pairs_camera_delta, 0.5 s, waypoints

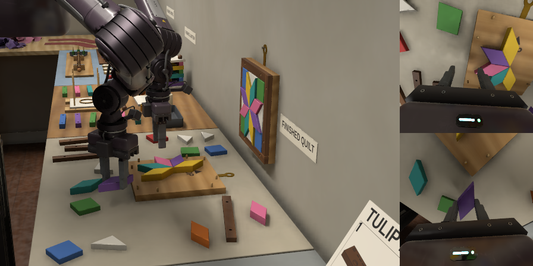R -201 116 1300, -1 95 32, 90 14 -40, 37. L -116 21 1580, 0 95 32, 30 30 -90, 54. Base. Camera 600, 1 -95 -32

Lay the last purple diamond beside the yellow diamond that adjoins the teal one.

R: position x=+70 y=-22 z=+68 rotation rx=+0.1 ry=-19.0 rz=-6.6 grip=-6 | L: position x=-50 y=-15 z=+46 rotation rx=-0.2 ry=-2.9 rz=-0.8 | base forward=+0 left=+0 turn_left=+0.0
